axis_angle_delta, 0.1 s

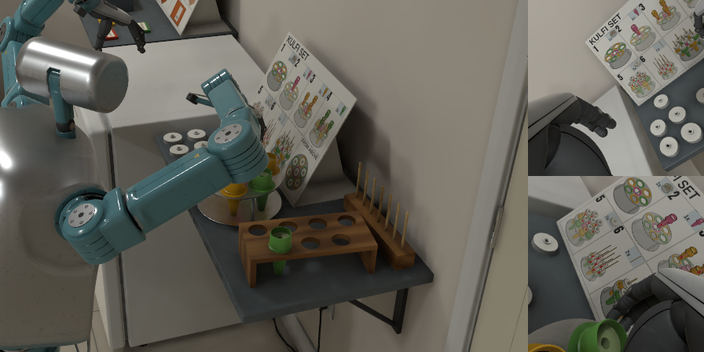R 589 30 118, 0 0 -100, 92 40 0, 38, tips 15 20 124, 22 74 125, 4 74 125. L 394 338 275, 0 0 -100, -100 0 0, 96, tips 15 12 123, 21 -106 124, 4 -106 125. Base. Camera -169 -1404 1055, 42 74 -53, 88 -48 3

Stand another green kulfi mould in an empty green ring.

right position: 0.0 0.0 -0.3; gripper: 4.1; thumb: 0.0 -0.1 0.0; index: 0.0 0.2 0.0; middle: 0.0 0.2 0.0
left position: 0.0 0.0 0.0
base: 0.0 0.0 0.0
